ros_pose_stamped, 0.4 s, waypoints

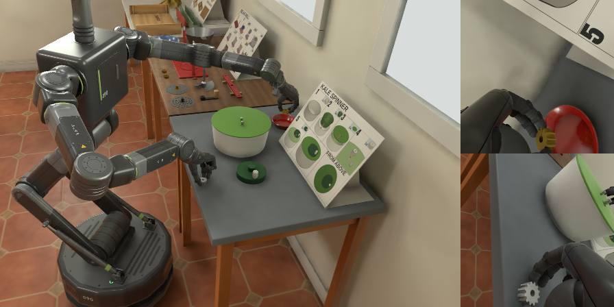R 444 -69 820, 24 -4 -97, 14 99 -1, 31, tips 15 23 124, 24 69 126, 6 70 125, -10 40 66, -21 39 59. L 661 434 879, -13 25 -96, -95 -30 5, 22, tips 15 -27 124, 24 -66 126, 6 -64 125, -10 -41 58, -22 -41 52. Base. Camera 771 -1119 1709, -18 80 -58, 97 25 5
right_pose: {position: {x: 0.4439, y: -0.0686, z: 0.8200}, orientation: {x: 0.070, y: 0.990, z: -0.011, w: 0.121}}
right_gripper: {position: 0.0315}
right_thumb: {thumb_x: 0.0152, thumb_y: 0.0230, thumb_z: 0.1242}
right_index: {index_x: 0.0237, index_y: 0.0693, index_z: 0.1256}
right_middle: {middle_x: 0.0060, middle_y: 0.0696, middle_z: 0.1251}
right_ring: {ring_x: -0.0098, ring_y: 0.0400, ring_z: 0.0661}
right_little: {little_x: -0.0209, little_y: 0.0394, little_z: 0.0593}
left_pose: {position: {x: 0.6609, y: 0.4338, z: 0.8787}, orientation: {x: -0.795, y: 0.590, z: 0.127, w: 0.063}}
left_gripper: {position: 0.0225}
left_thumb: {thumb_x: 0.0153, thumb_y: -0.0274, thumb_z: 0.1242}
left_index: {index_x: 0.0237, index_y: -0.0656, index_z: 0.1257}
left_middle: {middle_x: 0.0060, middle_y: -0.0641, middle_z: 0.1255}
left_ring: {ring_x: -0.0104, ring_y: -0.0413, ring_z: 0.0579}
left_little: {little_x: -0.0218, little_y: -0.0415, little_z: 0.0522}
base: {forward: 0.0000, left: 0.0000, turn_left: 0.000}

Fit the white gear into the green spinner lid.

right_pose: {position: {x: 0.4439, y: -0.0683, z: 0.8167}, orientation: {x: 0.069, y: 0.990, z: -0.011, w: 0.121}}
right_gripper: {position: 0.0190}
right_thumb: {thumb_x: 0.0152, thumb_y: 0.0263, thumb_z: 0.1243}
right_index: {index_x: 0.0237, index_y: 0.0624, index_z: 0.1252}
right_middle: {middle_x: 0.0060, middle_y: 0.0612, middle_z: 0.1251}
right_ring: {ring_x: -0.0099, ring_y: 0.0398, ring_z: 0.0654}
right_little: {little_x: -0.0214, little_y: 0.0391, little_z: 0.0591}
left_pose: {position: {x: 0.6609, y: 0.4336, z: 0.8788}, orientation: {x: -0.795, y: 0.590, z: 0.126, w: 0.063}}
left_gripper: {position: 0.0075}
left_thumb: {thumb_x: 0.0161, thumb_y: -0.0362, thumb_z: 0.1224}
left_index: {index_x: 0.0236, index_y: -0.0604, index_z: 0.1245}
left_middle: {middle_x: 0.0059, middle_y: -0.0611, middle_z: 0.1241}
left_ring: {ring_x: -0.0106, ring_y: -0.0415, ring_z: 0.0578}
left_little: {little_x: -0.0215, little_y: -0.0415, little_z: 0.0521}
